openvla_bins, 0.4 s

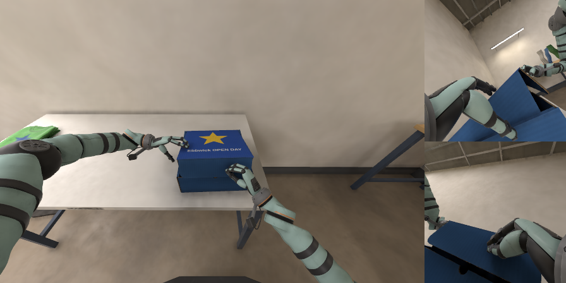R 59 109 509, -73 -14 67, -3 -97 -24, 0, tips 13 37 104, 18 45 105, 3 42 104. L -136 48 586, 71 64 29, -70 65 28, 79, tips 12 6 104, 18 -85 106, 3 -85 105. Base. Head 0 35. Camera 584, 0 -75 -67

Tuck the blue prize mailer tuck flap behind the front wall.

121 127 126 128 125 125 1 128 128 128 128 128 128 128 128 128 138 122 132 131 124 122 249 128 128 128 128 128 128 128 128 128 128 128 128 128 128
